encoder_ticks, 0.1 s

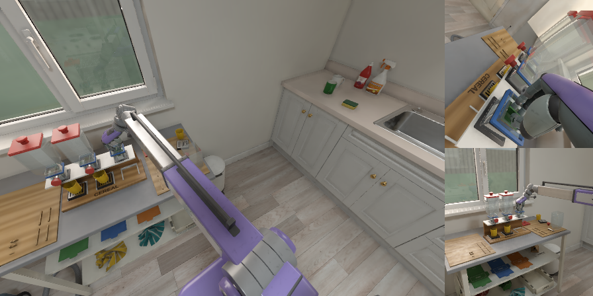R joints -6 92 304 37 -75 -85, 866 196 218, 18 1 -98, 13 99 3, 1, tips 15 41 121, 24 57 121, 6 55 121, -8 29 65, -17 31 56. Torso joints 692. Base. Camera 23 125 874, 58 -41 -71, -58 -82 0
1980,3092,304,2466,1196,1086,1,15,41,121,24,57,121,6,55,121,-8,29,65,-17,31,56,692,0,0,2048

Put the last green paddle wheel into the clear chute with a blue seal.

1980,3106,305,2463,1184,1094,9,15,35,122,24,56,121,6,61,122,-8,29,64,-17,31,58,691,0,0,2048
